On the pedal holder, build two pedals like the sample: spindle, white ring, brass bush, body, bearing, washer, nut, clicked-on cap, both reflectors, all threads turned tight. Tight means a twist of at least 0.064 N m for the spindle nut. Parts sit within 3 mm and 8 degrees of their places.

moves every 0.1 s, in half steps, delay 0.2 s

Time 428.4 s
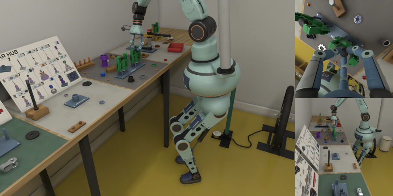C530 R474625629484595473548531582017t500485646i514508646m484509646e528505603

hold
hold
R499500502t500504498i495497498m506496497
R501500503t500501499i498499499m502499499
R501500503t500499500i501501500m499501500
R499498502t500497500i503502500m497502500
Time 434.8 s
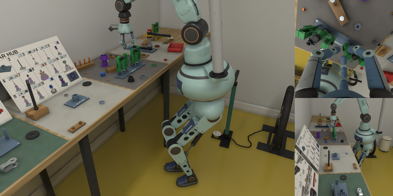C530 R457617614499600500550501587022t500481646i516510646m483510647e513500576

B547536501
B546536501
B544534501
B541531501
B537528501
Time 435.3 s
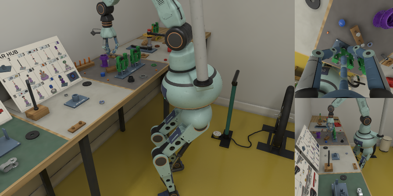C530 R433617593499600500550500587022t500481646i516510646m483510647e489500555

B531524501
B524519501
B518514500
B510508500
hold
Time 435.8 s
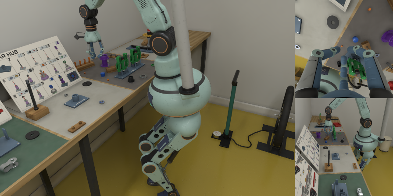C530 R417617577499600500549500587022t500481646i516510646m483510647e474501541

hold
hold
hold
hold
hold
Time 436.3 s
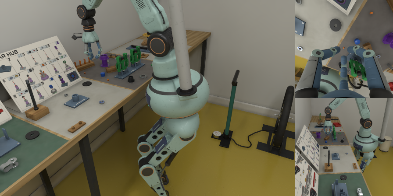C530 R416617577499600500549501587022t500481646i516510646m483510647e474500540

hold
R486484516499486502500
R469472534497470503500
R458476549497458503500
R451490559497450505500
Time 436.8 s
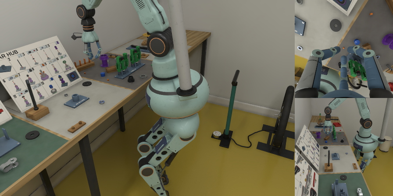C530 R414614578498600499543501590022t500481646i516510646m483510647e473501542

R444504564497444507500
R439516571497438507500
R438526573498436510500
R438532573498436510500
R439534571499438511500
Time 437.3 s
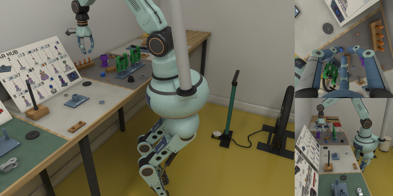C530 R399614595495600494493506600022t500481646i516510646m483510647e461512555

R439534571499438513500
R443532566500440513500
R447530562501446512500
R454524551502456510500
R463520542500464509500
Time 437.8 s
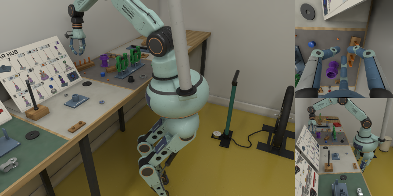C530 R383623614491599489440503580022t500481646i516510646m483510647e449532570

R479510521501480507500
R493502506501494503500
hold
R500500500
R498504499
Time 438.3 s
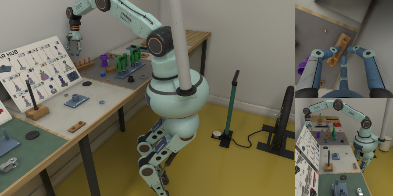C530 R376626621489598487424500565022t500481646i516510646m483510647e447541575

R495518491500502500500
R491534482500506500500
R489546482
R492548485502504501500
R495540491
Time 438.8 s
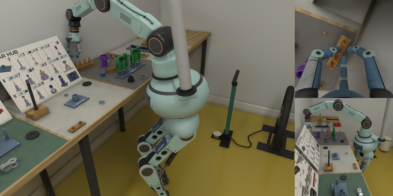C530 R375631619488598487425500567022t500481646i516510646m483510647e445543574

R499530497500502500500
R500516500
hold
hold
R500500500t500504500i496498500m505497500
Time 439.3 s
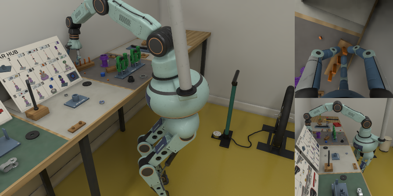C530 R374639617488598488427500568022t500481646i516510646m483510647e444545574

hold
Rt500504500i496498500m505497500
Rt500504500i496498500m505497499
Rt500504500i496498500m505497499
Rt500504500i496497500m505497500
Rt500504500i496497500m502499500
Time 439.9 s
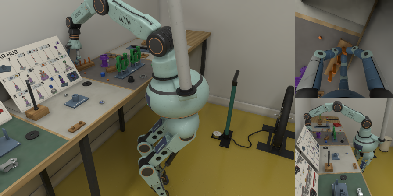C530 R374639617488598488427500568010t500487646i512507647m489506647e444545574

Rt500505500i500500499m500501500
Rt500502499i495498498m504498498
Rt500504497i491496495m510495495
Rt500506496i487493493m514492492
Ri488494493
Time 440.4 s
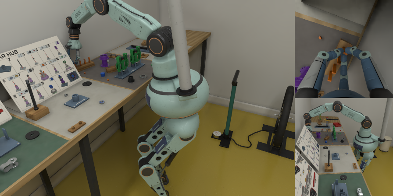C530 R374639617488598488427500568005t500491646i510506647m491505647e444545574

Ri488495494m512495493
Ri488496494
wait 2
R500490500
R500480500
R500474500
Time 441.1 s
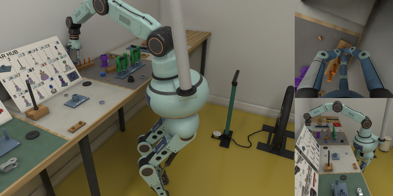C530 R374639617488598488427500568002t500491646i509504646m492503646e444545574

R500470500
R504468506
R510466511i488497494
R513466515
R514464513
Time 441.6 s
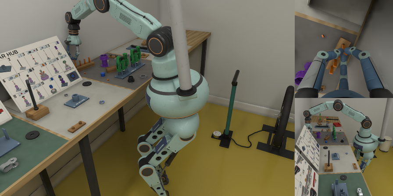C530 R375630619488598488427499568002t500491646i509504646m492503646e446541574

R507458508
R508450502
R531442495500498500500
R564438490500494500500
R590444487500492500500
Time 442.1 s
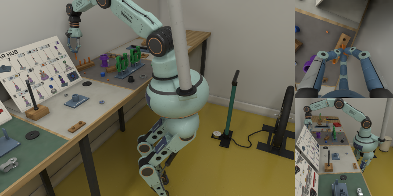C530 R379618620488598488426499568002t500491646i509505646m492504646e450534572

R604458484498492499500
R610470482499492497500
R613476484501492498500
R613480484501492498500
R611482483499490497500
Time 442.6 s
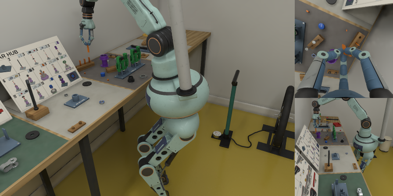C530 R407607616488598487422499562002t500491646i509505646m492504646e467512563

R611488483499490497500t500505497i487497493m513496492
R616494483499492497500
R616498483499492497500
R613500484499490497500
R609502484499490497500
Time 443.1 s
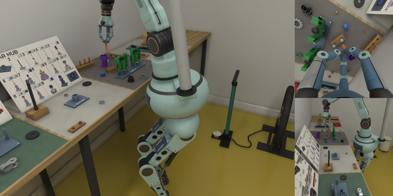C530 R438604611490599486417499556002t500492645i509505646m492504646e482500554

R602504485499492497500
R582506490501494498500
R556508493
R529508496499498497500
hold
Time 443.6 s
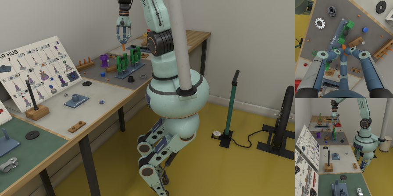C530 R461606607491599486414499550002t500492645i509505646m492504646e490496548

hold
Rt500504498i488498494m513496493
hold
hold
R501500503
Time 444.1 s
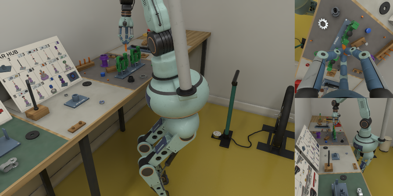C530 R462606607492599485413500550002t500492645i509505646m492504646e490496548

hold
hold
hold
R498508499511498501500
R499520497521496498500
R500530496514496498500
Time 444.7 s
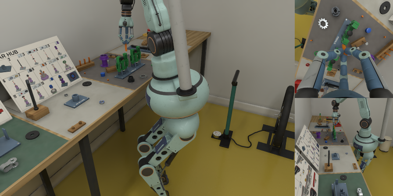C530 R462607607492599488413499549002t500492645i509505646m492504646e491495547

R499538497
R497536501
R498530499
R499522497t500503499m513497493
R499516497
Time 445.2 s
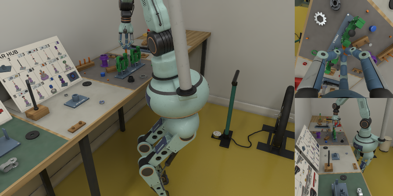C530 R462616607493600494412496548002t500492645i509505646m492504646e489496549

R499512497i487497493
R500512500
R500508500
hold
hold
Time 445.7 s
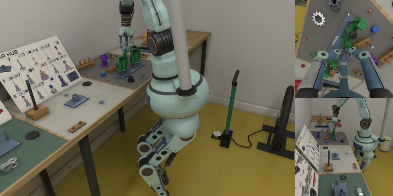C530 R462619606493600494412496548003t500491646i509505646m492504646e488497551

Rt500502499i490498496m510497495
Rt500501500i497499499m504499499
Rt500499500i501501500m499501500
Rt500497500i503502500m497502500
Rt500495499i503502499m496502499
Rt500496500
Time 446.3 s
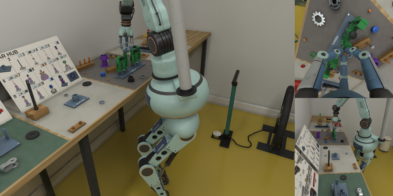C530 R462619606493600494412496548005t500491646i510506647m490505647e488497551

Rt500497500m498502500
Rt500498501
R498496499t500495501i504502501m496503501
R486478502
R468460507501502498500m497502500
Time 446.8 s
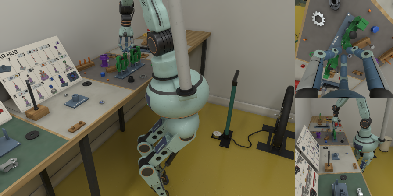C530 R462619606493600494412496548013t500485646i513507646m487507646e488497550

R438458515503506499500
R408468521503508499500
R392490525502508496500
R386506527502508496500
R384514528501508498500
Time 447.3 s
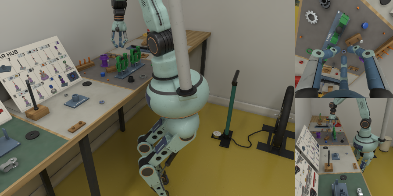C530 R446610610494600496414497551021t500481647i516509647m484509646e482499552

R384518526501508498500
R384524526503508499500
R384530526503510499500
R388534527503510499500
R388536527503508499500
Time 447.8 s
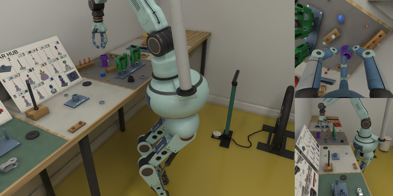C530 R415615617498600498418499558021t500481647i516509647m484509646e465513563

R391538526503508499500
R399536524502508501500
R416530520502506501500
R438522515502504501500
R467512509
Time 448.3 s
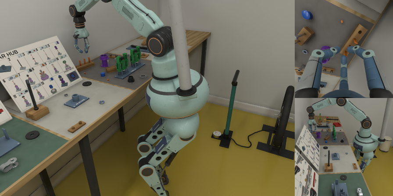C530 R386624624500600499423501564021t500481647i516509647m484509646e448536572

hold
hold
hold
R500520496502504501500
R499540493502506501500
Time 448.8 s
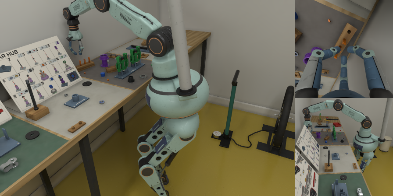C530 R380626626500600500424500565021t500481647i516509647m484510646e445541573

R499548493500504500500
R499546497
R500540500
R500528500
R500514500
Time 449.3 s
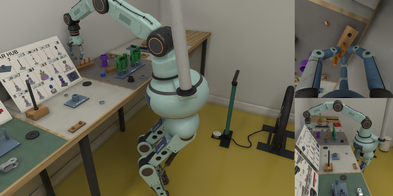C530 R380636625500600500426500567021t500481647i516509647m484510646e443545574

hold
hold
Rt500505500i495497500m504498500
hold
Rt500505500m504498500
